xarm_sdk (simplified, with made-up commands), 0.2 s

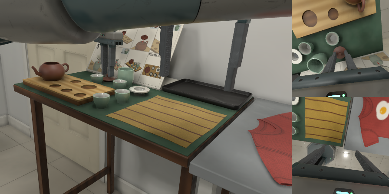R 396 -341 160, 0 0 -100, 0 -100 0, 128. L 661 157 35, 0 0 -100, 15 99 0, 34. Base. Camera -40 -533 271, 77 54 -32, 59 -81 6
right.set_servo_cartesian([396.2, -341.2, 160.4, -179.9, 0.1, 0.0])
right.set_gripper_position(850)
left.set_servo_cartesian([660.7, 156.8, 35.3, -180.0, 0.0, 171.4])
left.set_gripper_position(223)
base.move(0.0, 0.0, 0.0)

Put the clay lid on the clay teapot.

right.set_servo_cartesian([395.8, -341.1, 160.6, -179.9, 0.1, 0.0])
left.set_servo_cartesian([660.6, 156.2, 32.4, -180.0, 0.1, 171.4])
left.set_gripper_position(44)
